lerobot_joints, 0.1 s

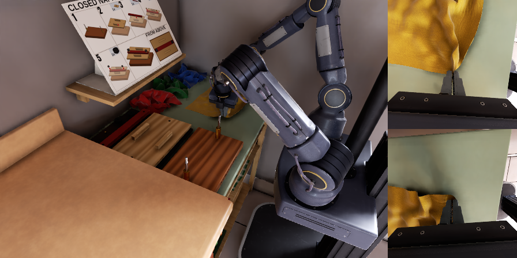R joints 0 23 -22 107 -15 45 80, 414 -348 37, 0 0 -100, -100 0 0, 2. L joints -16 52 24 89 -30 47 -36, 457 -104 47, 0 -30 -95, -100 0 0, 3. Torso joints 439. Base. Camera 161 797 680, 35 -71 -61, -89 -45 1
{"right_j1.pos": 0.1, "right_j2.pos": 23.4, "right_j3.pos": -22.1, "right_j4.pos": 106.9, "right_j5.pos": -14.6, "right_j6.pos": 45.0, "right_j7.pos": 79.6, "right_grip.pos": 2, "left_j1.pos": -16.2, "left_j2.pos": 52.4, "left_j3.pos": 24.3, "left_j4.pos": 88.7, "left_j5.pos": -29.9, "left_j6.pos": 46.8, "left_j7.pos": -36.5, "left_grip.pos": 3, "t1.pos": 438.7, "forward.pos": 0.0, "left.pos": 0.0, "turn_left.pos": 0.0}

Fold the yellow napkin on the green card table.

{"right_j1.pos": 2.8, "right_j2.pos": 21.5, "right_j3.pos": -22.9, "right_j4.pos": 108.2, "right_j5.pos": -14.7, "right_j6.pos": 44.5, "right_j7.pos": 76.1, "right_grip.pos": 5, "left_j1.pos": -22.1, "left_j2.pos": 53.4, "left_j3.pos": 21.0, "left_j4.pos": 89.2, "left_j5.pos": -31.8, "left_j6.pos": 49.0, "left_j7.pos": -30.9, "left_grip.pos": 4, "t1.pos": 438.8, "forward.pos": 0.0, "left.pos": 0.1, "turn_left.pos": 0.0}
